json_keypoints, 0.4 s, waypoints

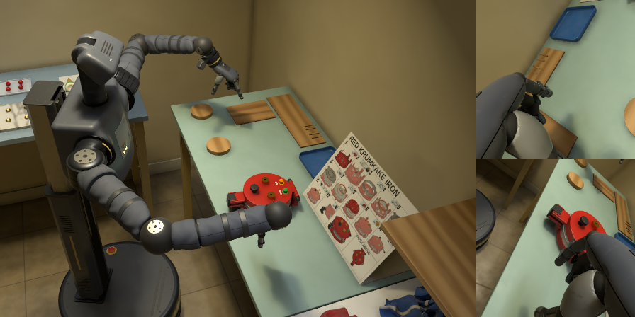R 572 -294 163, 0 0 -100, -27 96 0, 40, tips 15 9 124, 15 85 125, 7 43 74, -10 40 66, -21 39 60. L 445 401 190, 0 0 -100, -99 17 0, 71, tips 15 12 123, 15 -104 124, 6 -43 74, -10 -40 67, -21 -39 60. Base. Camera 511 -1249 1295, 0 75 -66, 100 4 4
{"right": {"points": [572.4, -294.9, 282.9, 580.4, -323.4, 162.7, 564.0, -265.6, 163.0], "thumb": [14.7, 8.9, 124.4], "index": [14.6, 84.6, 125.1], "middle": [6.5, 43.2, 73.8], "ring": [-9.8, 40.3, 65.8], "little": [-21.4, 39.0, 60.0]}, "left": {"points": [445.4, 401.5, 310.1, 400.5, 409.0, 190.2, 489.9, 393.6, 190.0], "thumb": [14.7, 11.8, 123.1], "index": [14.9, -104.4, 124.1], "middle": [5.8, -43.5, 74.5], "ring": [-10.1, -40.3, 66.6], "little": [-21.5, -39.3, 59.8]}, "base": [0.0, 0.0, 0.000]}

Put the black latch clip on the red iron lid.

{"done": true}
